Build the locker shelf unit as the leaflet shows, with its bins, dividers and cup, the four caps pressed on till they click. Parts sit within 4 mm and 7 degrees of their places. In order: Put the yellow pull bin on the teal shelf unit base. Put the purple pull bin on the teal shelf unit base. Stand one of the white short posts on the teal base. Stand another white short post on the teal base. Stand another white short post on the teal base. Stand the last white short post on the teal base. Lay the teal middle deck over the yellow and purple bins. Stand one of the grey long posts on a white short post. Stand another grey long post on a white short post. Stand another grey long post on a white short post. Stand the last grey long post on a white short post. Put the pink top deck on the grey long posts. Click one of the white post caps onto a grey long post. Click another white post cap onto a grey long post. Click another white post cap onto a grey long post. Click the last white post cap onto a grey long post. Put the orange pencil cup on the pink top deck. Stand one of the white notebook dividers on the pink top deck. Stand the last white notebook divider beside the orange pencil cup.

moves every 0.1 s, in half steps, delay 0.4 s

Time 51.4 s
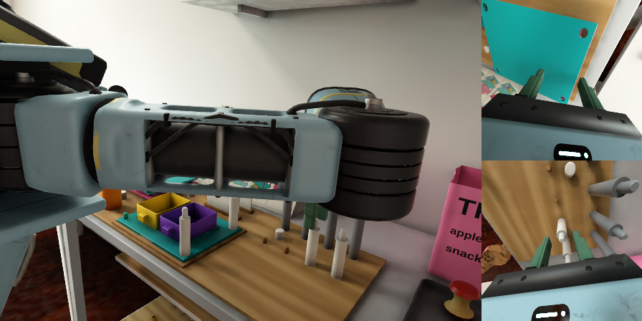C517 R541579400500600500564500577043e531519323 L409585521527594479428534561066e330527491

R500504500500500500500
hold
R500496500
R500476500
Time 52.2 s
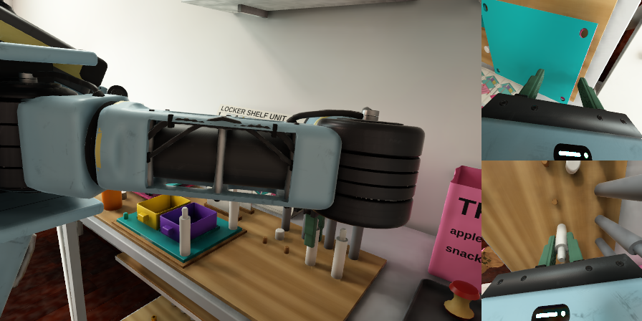C517 R541588400501600500563500578021e531521324 L409585521527594479428534561066e330527491

R454428515500500503500
R422454526
R395480534e501482534
R383496538
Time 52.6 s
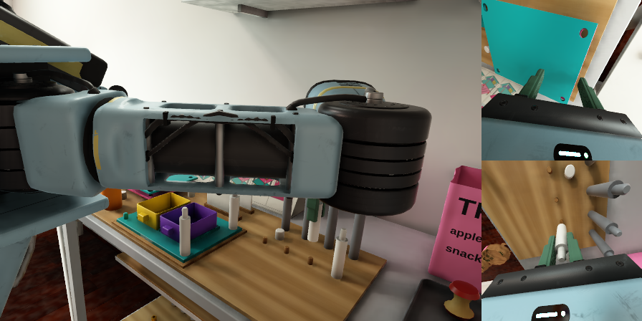C517 R541571400501600501563499577021e531517323 L409585521527594479428534561066e330527491

R382498539
R380500537
R382500536
R383500538500500503500e487488582
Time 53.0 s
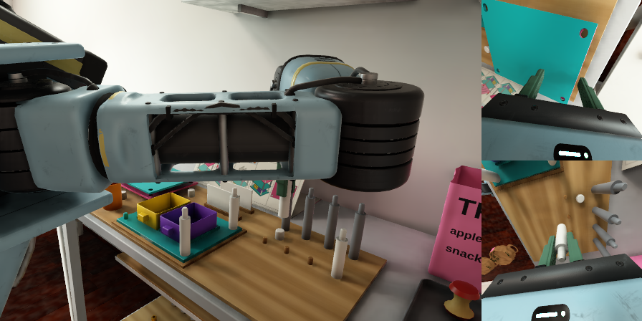C517 R522563406500600500563500578021e531513328 L409585521527594479428534561066e330527491

R382500539e480482590
R382498539
R380500537
R383500538
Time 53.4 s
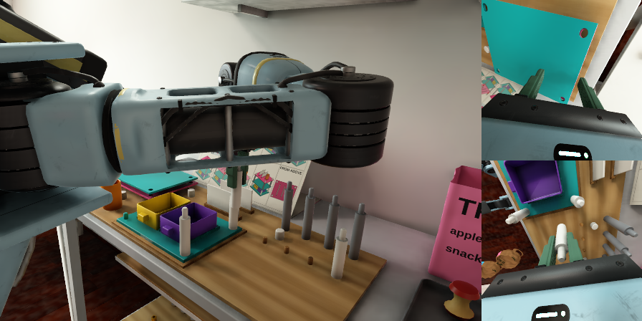C517 R497563414500600500563500578021e530512342 L409585521527594479428534561066e330527491

R383500538
R382500539e441490597
R382502539501500502500e433490593
R391510535e430494583
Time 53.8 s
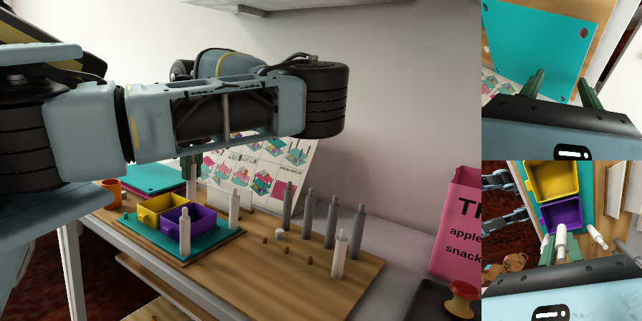C517 R471563422499600500563501578021e525509362 L409585521527594479428534561066e330527491

R403522531
R431538522
R461554512
R483554508
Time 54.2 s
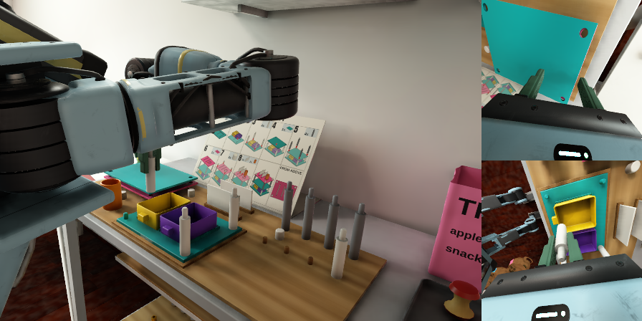C517 R449563429498600500563502577021e512507384 L409585521527594479428534561066e330527491

R494550502
R500528500
R500510500
R500500500
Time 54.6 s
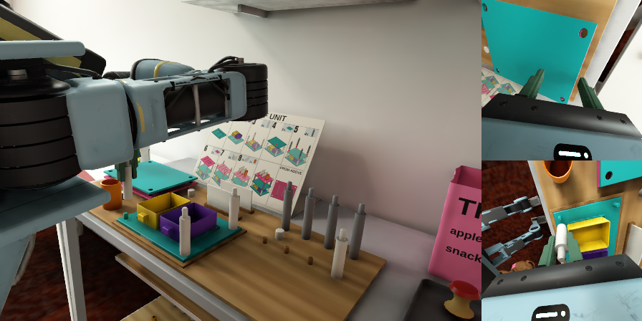C517 R433570434497600500563502577021e501510395 L409585521527594479428534561066e330526491

hold
R500500500
R495508504500500497500
R489516506499500496500
R489520506
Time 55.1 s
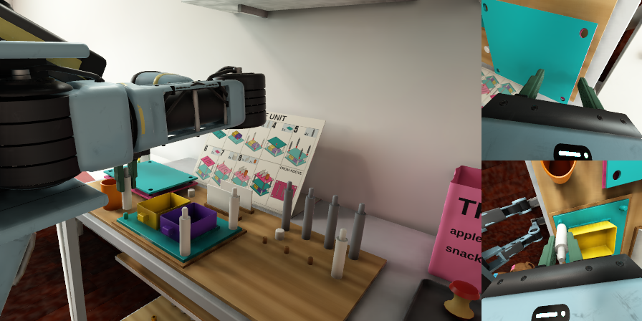C517 R432577434497600500563502578021e500514396 L409585521527594479428534561066e330526491

R497522502
R500528500
R502532499
R500522500
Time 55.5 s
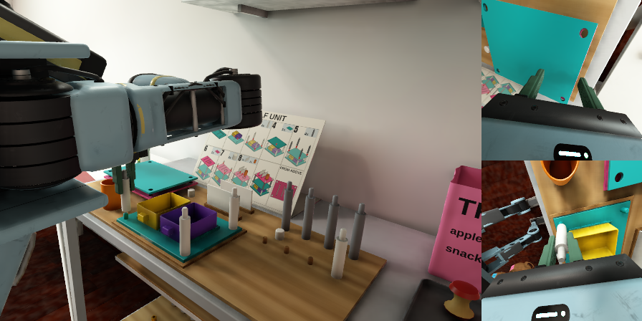C517 R430579435499600500563501578021e498515398 L409585521527594479428534561066e330526491

R501508502
hold
hold
R500504500500500500525
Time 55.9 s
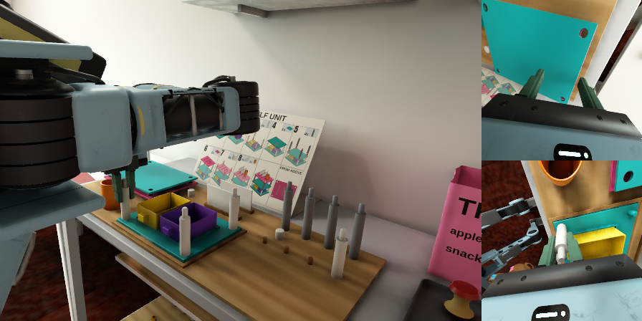C517 R430585435498600500563501577021e498518398 L409585521527594479428534561066e330526491

hold
hold
hold
R500484500
R500460500
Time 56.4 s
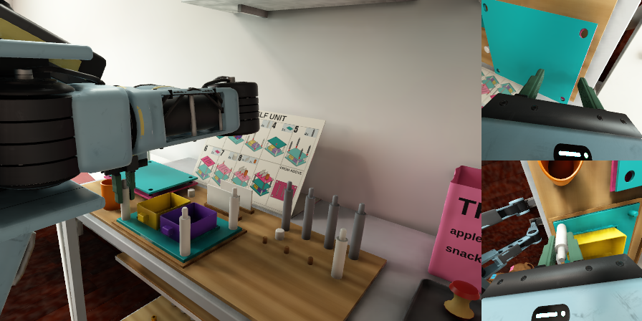C517 R430585435499600499563502577028e498519398 L409585521527594479428534561066e330526491

R500436500
R502420499
R518422494500500500497
R547438482
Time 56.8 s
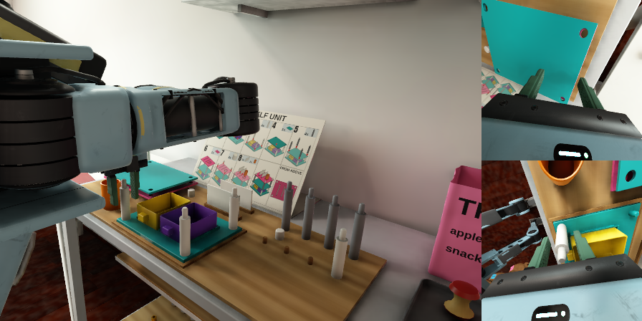C517 R430584435499600499563501578046e498518398 L409585521527594479428534561066e330526491

R578458471498500501500
R602476463e575490423
R614490459e579494408
R616498458
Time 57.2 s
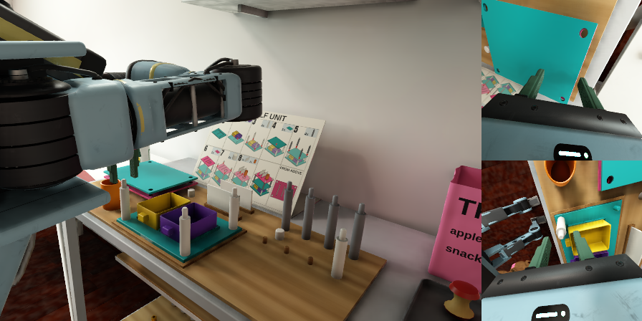C517 R431571435499600500563501578044e499510397 L409585521527594479428534561066e330526491

R616498458500500500500 L501496502500500500500
R618502457 L500502500
R618500457
R615502456e534508399
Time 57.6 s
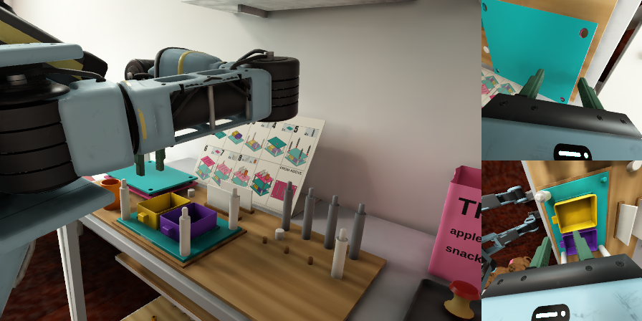C517 R452563428498600500563501578043e514508381 L409585521526594478428534561066e330527491

R615502456e525502401
R616500458
R616500458
R615502456
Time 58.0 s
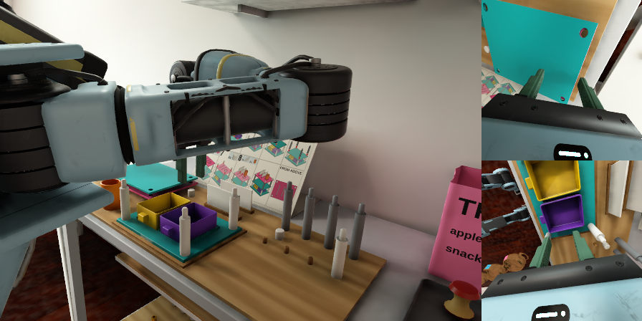C517 R478563418498600500563501578043e526510358 L409585521526594478428534561066e330527491

R615500456
R615500456
R616500458502500499500e496502445
R616502458e495500454
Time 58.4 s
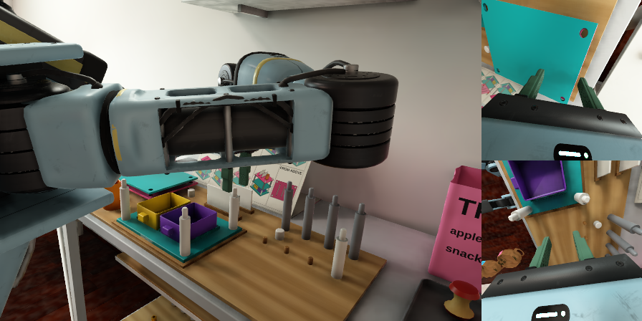C517 R499563410499600500563501578043e531512337 L409585521526594479428534561066e330527491

R612506459e495502464
R606518461
R586528468500500497500
R554538479
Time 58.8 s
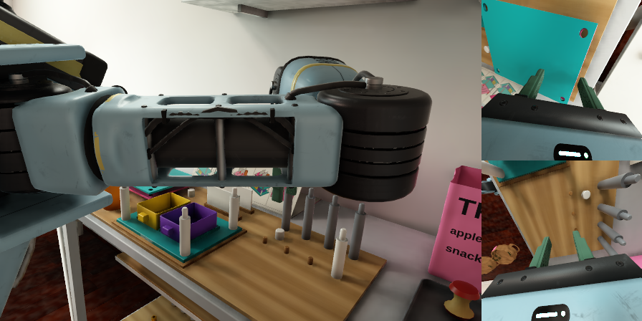C517 R528564400499600500563501577043e530514323 L409585521526594478428534561066e330527491

R524530492
R507516500
hold
R500500500
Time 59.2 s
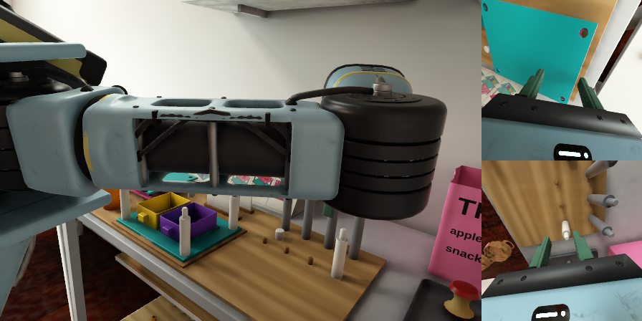C517 R550567391500600500563500577043e530515317 L409585521526594478428534561066e330527491

hold
R500514500
R500540500
R500560500
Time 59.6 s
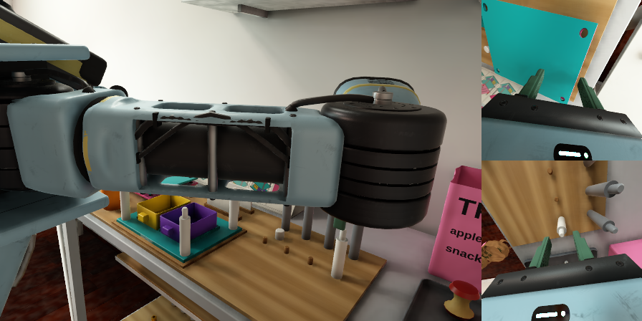C517 R553571390500600500563500578043e530517317 L409585521526594478428534561066e330527491

R500568500
R502560499
R500542500
R500522500500502500469
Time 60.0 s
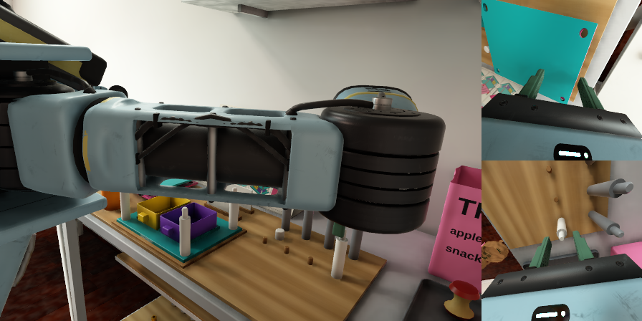C517 R553577390501600500563499577043e530518317 L409585521526594478428534561066e330527491

hold
hold
hold
hold
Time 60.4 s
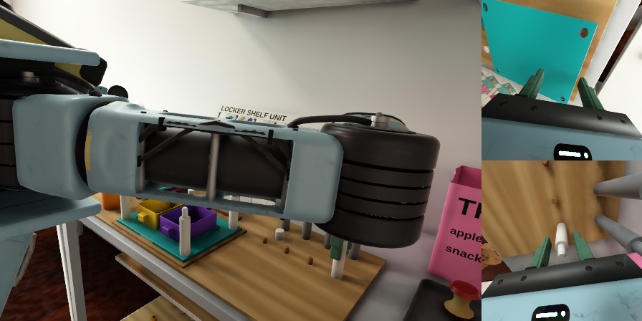C517 R553588390500600500563500577043e530522317 L409585521526594478428534561066e330527491

hold
hold
hold
R500486500
R500462500
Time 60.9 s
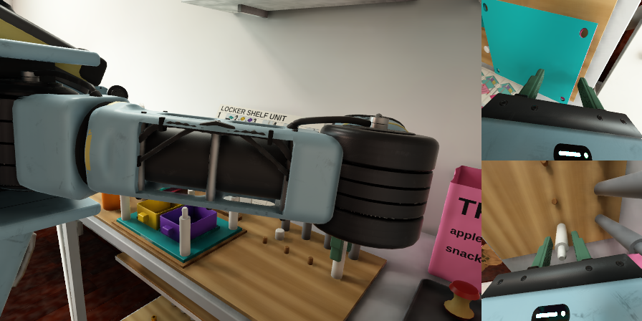C517 R553588390500600500564500577038e530522317 L409585521526594478428534561066e330527491

R498434501
R498408501e499468496
R494394505e501462504
R482388513500500503500
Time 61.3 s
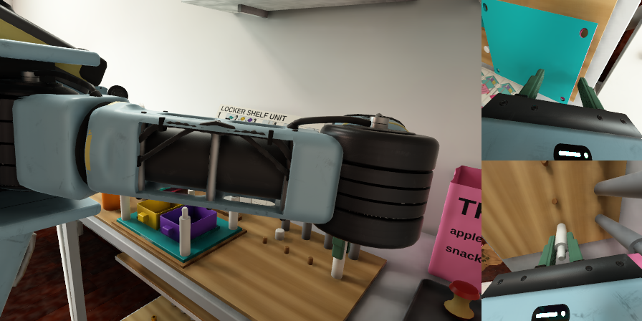C517 R553587390500600500564500577021e530522317 L409585521526594478428534561066e330527491

R457404532
R428432557
R407464573
R400484580e503484570
